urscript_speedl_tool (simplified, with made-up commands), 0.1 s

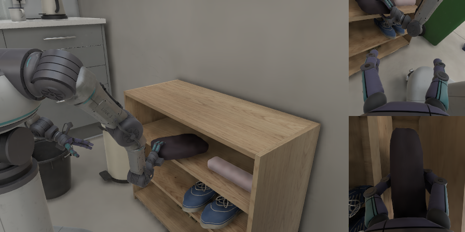R -53 504 892, 44 -12 89, -15 -99 -6, 34, tips 0 -26 95, 8 19 96, -8 18 96. L -329 465 816, 88 42 -22, -15 -18 -97, 83, tips 0 50 96, 8 -49 97, -8 -49 97. Camera 978, -1 38 92, 100 2 0

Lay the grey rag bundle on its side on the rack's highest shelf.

right: speedl(in_tool([0.004, -0.018, -0.006, 0.00, 0.00, 0.00]), a=5)
right: rq_move(197)
right: set_thumb([0.000, 0.000, 0.000])
right: set_index([0.000, 0.000, 0.000])
right: set_middle([0.000, 0.000, 0.000])
left: speedl(in_tool([0.000, 0.000, 0.000, 0.00, 0.00, 0.00]), a=5)
left: rq_move(0)
left: set_thumb([0.000, 0.000, 0.000])
left: set_index([0.000, 0.000, 0.000])
left: set_middle([0.000, 0.000, 0.000])
